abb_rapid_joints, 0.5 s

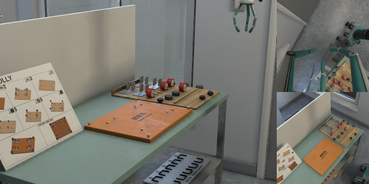R joints 60 91 -47 115 96 -101 -65, 405 -536 294, 0 0 -100, 0 100 0, 57, tips 0 -34 199, 30 18 199, -30 17 199. Torso joints 469. Base. Camera -76 1975 636, 40 -88 -27, -91 -41 0
MoveAbsJ [59.7,91.1,-47.3,115.4,95.5,-100.9,-65.0], vmax, fine, tool0;
g_MoveTo 56.5;
Set_thumb [0.0,-33.8,199.3];
Set_index [30.5,17.5,199.3];
Set_middle [-30.4,17.5,199.3];
Set_torso [469.1];
Set_base [0.0,0.0,0.0];

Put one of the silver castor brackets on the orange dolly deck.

MoveAbsJ [59.9,90.6,-47.0,116.0,95.4,-101.6,-64.0], vmax, fine, tool0;
g_MoveTo 55.9;
Set_thumb [0.0,-33.6,199.3];
Set_index [30.3,17.2,199.3];
Set_middle [-30.3,17.2,199.3];
Set_base [21.1,27.8,6.6];
